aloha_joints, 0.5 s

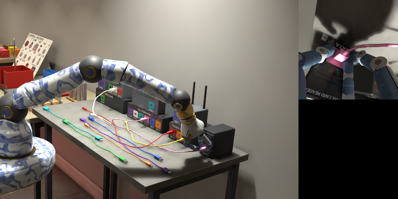R joints 42 54 4 58 27 46 -150, 657 -387 42, 54 3 -84, -7 100 -1, 17, tips 0 -35 146, 7 4 146, -6 4 145. Torso joints 413. Base. Camera -424 -1419 653, 59 75 -28, 80 -60 6
[0.738, 0.941, 0.062, 1.019, 0.469, 0.808, -2.623, 0.12, 0.000, -0.035, 0.146, 0.007, 0.004, 0.146, -0.006, 0.004, 0.145, 0.413, 0.000, 0.000, 0.000]

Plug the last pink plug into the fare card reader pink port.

[0.721, 0.780, 0.019, 1.261, 0.485, 0.681, -2.514, 0.10, 0.000, -0.035, 0.146, 0.004, 0.002, 0.144, -0.003, 0.002, 0.144, 0.413, 0.000, 0.000, 0.000]
